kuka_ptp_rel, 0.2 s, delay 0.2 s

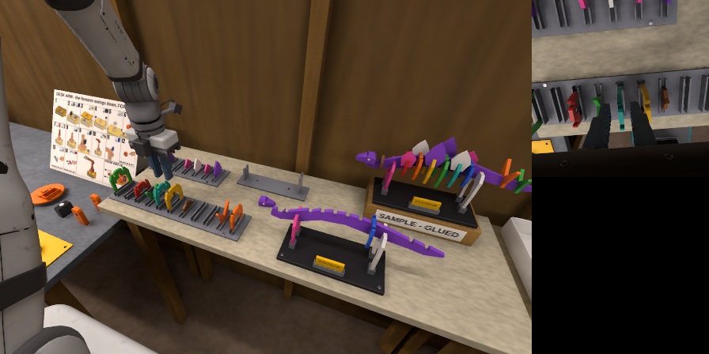R joints -31 31 110 0 39 30, 491 254 87, 0 0 -100, 0 -100 0, 22. Torso joints 505. Base. Camera 109 -178 471, 74 29 -61, 37 -93 1

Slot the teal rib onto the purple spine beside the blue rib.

PTP_REL {A1 0.05, A2 1.67, A3 0.20, A4 0.01, A5 -1.87, A6 -0.07}
